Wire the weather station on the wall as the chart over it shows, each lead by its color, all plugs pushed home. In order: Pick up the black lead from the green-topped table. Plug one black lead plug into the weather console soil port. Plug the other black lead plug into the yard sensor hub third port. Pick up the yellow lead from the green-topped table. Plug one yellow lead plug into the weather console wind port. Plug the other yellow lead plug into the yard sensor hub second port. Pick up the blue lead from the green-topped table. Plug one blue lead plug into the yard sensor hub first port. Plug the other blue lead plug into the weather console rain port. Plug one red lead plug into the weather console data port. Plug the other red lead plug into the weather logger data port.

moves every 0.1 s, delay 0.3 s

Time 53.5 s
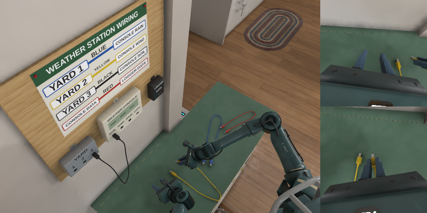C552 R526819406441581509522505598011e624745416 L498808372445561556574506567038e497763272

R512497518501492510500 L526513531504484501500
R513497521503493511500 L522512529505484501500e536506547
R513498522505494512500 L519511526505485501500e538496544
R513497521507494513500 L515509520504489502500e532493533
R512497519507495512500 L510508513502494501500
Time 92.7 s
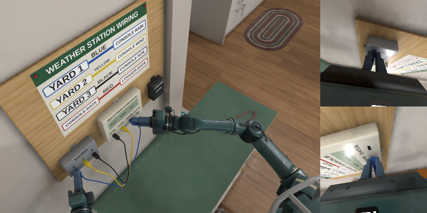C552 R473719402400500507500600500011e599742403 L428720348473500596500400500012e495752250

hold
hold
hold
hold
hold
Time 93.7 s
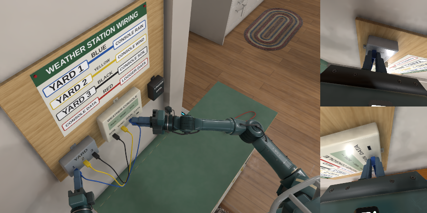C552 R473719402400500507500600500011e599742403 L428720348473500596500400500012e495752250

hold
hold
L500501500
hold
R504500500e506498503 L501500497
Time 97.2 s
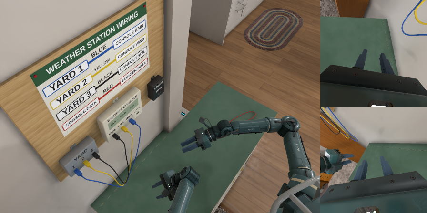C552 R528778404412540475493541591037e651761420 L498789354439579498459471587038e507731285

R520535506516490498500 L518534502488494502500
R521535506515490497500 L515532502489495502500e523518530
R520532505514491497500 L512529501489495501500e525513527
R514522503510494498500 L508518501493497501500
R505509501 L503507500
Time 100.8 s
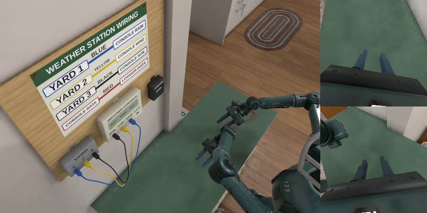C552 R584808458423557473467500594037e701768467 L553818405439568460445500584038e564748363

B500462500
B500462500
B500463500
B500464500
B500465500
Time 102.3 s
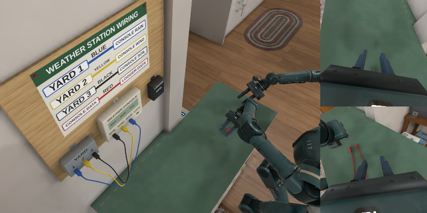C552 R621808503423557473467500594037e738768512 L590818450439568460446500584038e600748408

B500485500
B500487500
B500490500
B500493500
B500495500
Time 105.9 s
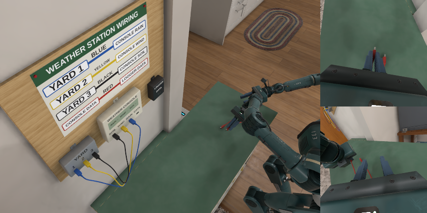C552 R623807501404520480484520597037e749779520 L599818457441571462447502585008e606747416

R491509469494512495500e463499505 L487479486501513493500
R489511469496512491500 L483480483502516492500
R487512472497511488500 L481484482502516492500
R486512475498510487500 L480489482502516494500
R485511478498509487500 L480494483502517495500
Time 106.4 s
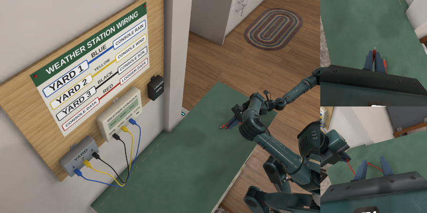C552 R619810485402519500506533594037e737779522 L594807451443578475467506594008e598737403

R483509482499508487500 L480498483501517495500
R481508485500507487500 L479503483501518496500
R480507487502507488500 L479507484502518497500
R480505490503507490500 L480510485502518499500
R479504493504507490500 L480514487502518501500e494508464
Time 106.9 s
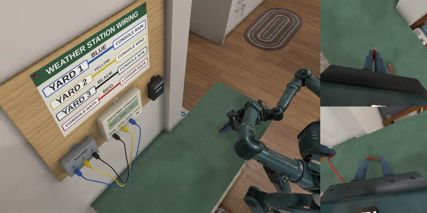C552 R610816472411542515530531590037e710779520 L583803442448585496500504600008e587732379

R478503496505506491500 L482517488502517502500
R478502497506506493500 L483518490503517504500
R479502499508506494500 L483518491504517506500
R482502500509505494500 L484516491504516508500
R485501501509505495500 L486514491505515509500e499525467
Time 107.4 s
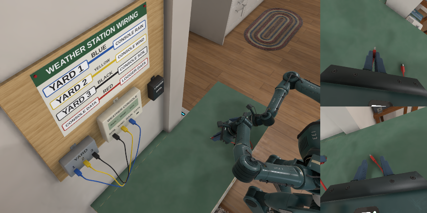C552 R599818468423556530546517587037e688776511 L572810434450585517533501594008e583737358

R488502501507504497500 L487509492506514510500e501525465
R491505499504502499500 L487504492507513510500e505524464
R494506498 L490500494506510508500e506520470
L495499497504505505500
L499500499
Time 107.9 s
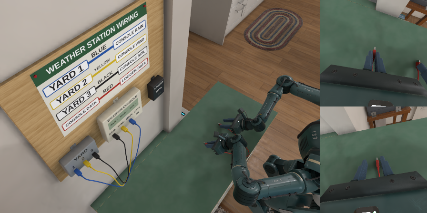C552 R590819468431557544555500584037e675773501 L564817430445573540559500581008e582748340

L500501500500500500500
hold
hold
hold
hold
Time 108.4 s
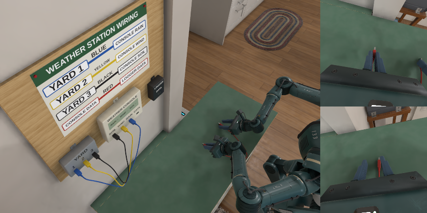C552 R589820468431557545555500584037e673774499 L562817428444568547565500576008e584754332

L500500501
L499500501
L499500501
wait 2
R502502503500505499500
R503503506500510499500
R503504507500512500500
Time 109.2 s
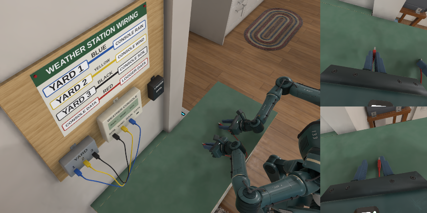C552 R589820467431557545555500584037e673774499 L562817429444568547564500576008e584753333

R503505507500512500500
R502509504500508500500
R501512501
R501513500
R500511500
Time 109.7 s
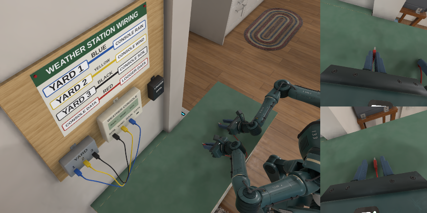C552 R590823470441558556569500573037e671776496 L562817429444568547564500577008e584753333

R500506500
hold
hold
R500501500500500500462
hold
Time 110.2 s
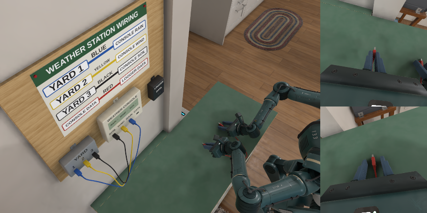C552 R590827471441557557569500572037e671779495 L562817429444568547564500576008e584753333

hold
hold
hold
hold
hold
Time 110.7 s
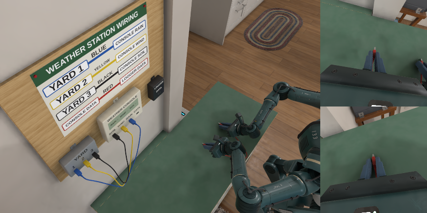C552 R590827470441557557569500572009e671779494 L562817429444568547564500577008e584753333

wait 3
R497479501499500500500 L498479501501500499500
R495458501497500502500 L496459503503500498500
R493451500493499506500 L496455504507500494500
R492456500489499510500 L496460505511500490500e509492482
R491456499486499512500e509486514 L495461505514500488500e510493481
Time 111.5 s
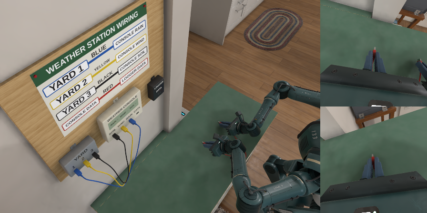C552 R589821471440557556569501572007e671778495 L561811429445568548564498577008e584753332

R491455499486499512500 L495460505515500488500e509496484
R490454499487500512500 L494459506514500488500e507496487
R489454500486500513500 L492459506514500488500
R488454500486499513500 L492459506514500489500
R488453500487499512500 L492459507514500489500
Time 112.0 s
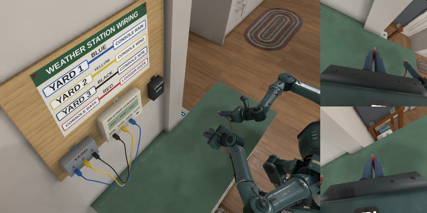C552 R585796470429556542565531569007e674769502 L559788432458565563561469573008e589748323

R488452501487499512500 L491459507514500488500
R487452501486499513500 L491459507515500488500
R487454501486499513500 L491460508515500489500
R486454501486499512500 L490460508514500488500
R486455501487499512500 L489461508514500488500e497494508
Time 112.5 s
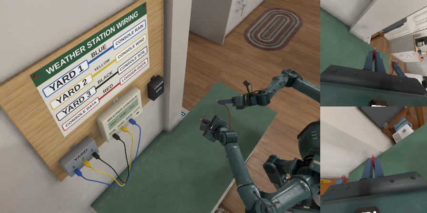C552 R579770470416547528553561558007e677764505 L554765435471554579550438560008e591747320

R486456502487500513500 L488462508514500488500e497494508
R486458504487500513500 L488463509514500489500
R486459504486499513500 L488464509515500489500
R486461504486499512500 L488466509515500488500
R486463505486499512500 L488467509514500488500
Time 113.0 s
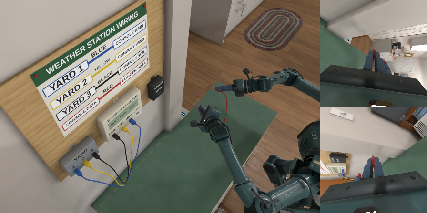C552 R571745471406532516535585539007e676761504 L548743440481536591534415540008e589745323

R486467506487499513500 L488470509514500488500
R487470507487500513500 L487472509514499488500
R487473507486500512500 L487475510514499489500
R488476508487499512500 L488478509514500490500
R492487505493499508500 L492488505509500493500
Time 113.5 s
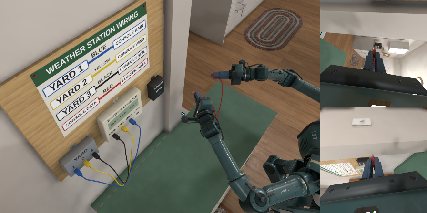C552 R564725474401512508513598515007e673760501 L541725445487514598512402515008e586745330

R497496502 L497496502
L500499500
hold
hold
B500501500
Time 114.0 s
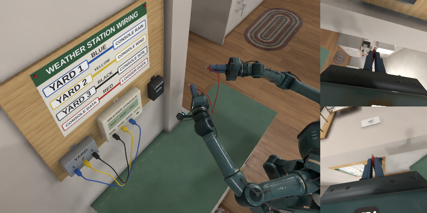C552 R559717476400500507500600501007e670762497 L537718448487499599500400499008e584747336

B500504500
B500509500
B500514500
B500519500
B500523500
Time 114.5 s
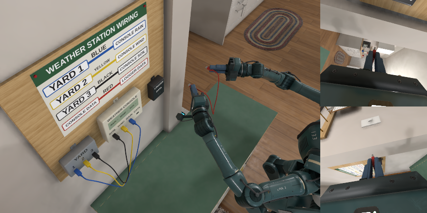C552 R559717476400500507500600501007e669762497 L537718447487500599500400500008e583747335

B500526500
B500529500
B500531500
B500534500
B500536501
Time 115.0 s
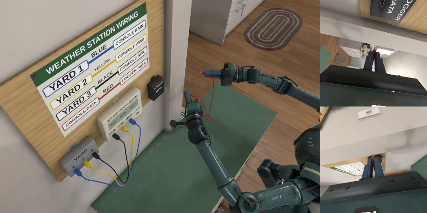C552 R551717466400500507500600501007e663762489 L529718438487500599500400500008e577747327

B501537501
B501536500
R501500501499500500500 B500536500
R501500500 B500536500
B500535500
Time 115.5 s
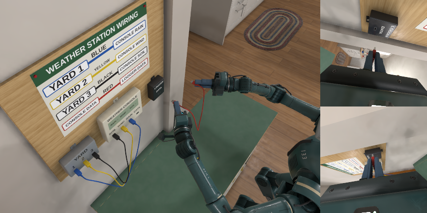C552 R539717451400500506500600501007e650762474 L516718422487500599500400500008e565747312

B500533500
B500530500
B500527500
B500524500
B500521500
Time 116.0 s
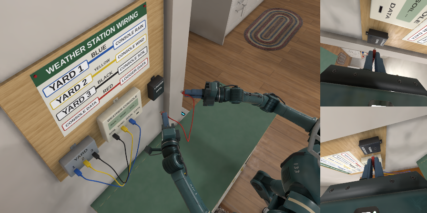C552 R527717436400500506500600500007e638762459 L504718408487500599500400500008e552747297

B500516501
B500512500
B500507500
hold
hold
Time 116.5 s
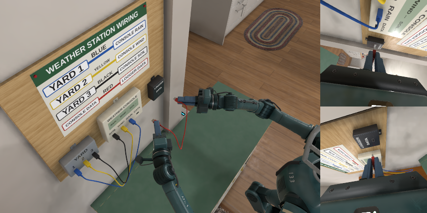C552 R519717427400500506500600500007e630762449 L497718399487500599500400500008e545747287

hold
hold
hold
R488502509 L487502509
R476504518 L475504519
R471506521 L470507523
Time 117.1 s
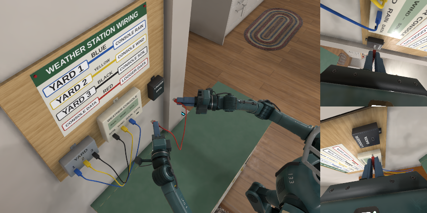C552 R519717426400500506500600500007e629762448 L497718398487500599500400500008e544747286

R474504520 L472505521
R485502511 L483502512
hold
R501500500
hold
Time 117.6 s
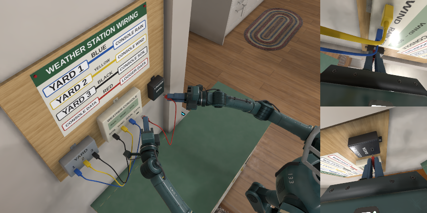C552 R508719435400500506500600500007e626758444 L485720407487500599500400500008e540747301

hold
hold
L500500500
hold
hold
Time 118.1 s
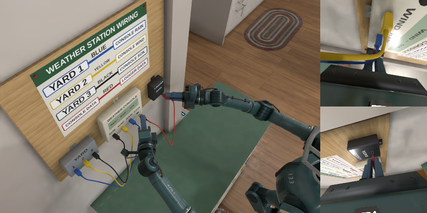C552 R507719436400500506500600500007e625758443 L483720408486500599500400500008e540747303

hold
hold
hold
hold
hold
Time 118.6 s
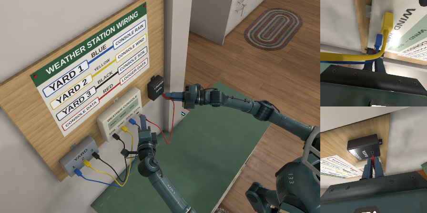C552 R507719435400500506500600500007e625758443 L483720407486500599500400500008e540747303

hold
hold
hold
hold
hold
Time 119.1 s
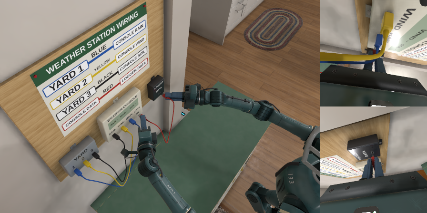C552 R507719435400500506500600500007e625758443 L483720408486500599500400500008e540747303

hold
hold
hold
hold
hold
